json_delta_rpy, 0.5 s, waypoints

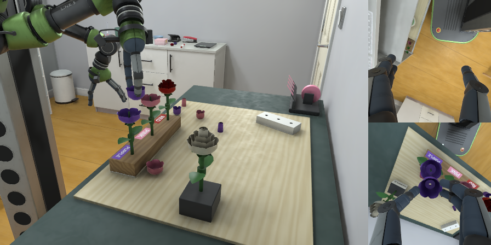R 355 -258 1085, 1 -1 -100, -30 95 -1, 38, tips 0 -28 146, 12 28 146, -12 27 146. L 141 221 868, 15 0 -99, -99 0 -15, 126, tips 0 75 145, 12 -74 147, -12 -74 147. Base. Camera 481 -947 1308, -1 91 -42, 100 1 0

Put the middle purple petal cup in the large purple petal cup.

{"right": {"position": {"x": -4.1, "y": 2.0, "z": -5.1}, "rotation": {"roll": 0.0, "pitch": 0.3, "yaw": -1.2}, "grip": 0.19, "thumb": {"thumb_x": 0.0, "thumb_y": 5.0, "thumb_z": -1.0}, "index": {"index_x": 0.0, "index_y": -3.7, "index_z": -0.7}, "middle": {"middle_x": 0.0, "middle_y": -3.7, "middle_z": -0.7}}, "left": {"position": {"x": 0.4, "y": -0.1, "z": 0.0}}, "base": {"forward": 0.0, "left": -0.1, "turn_left": 0.0}}
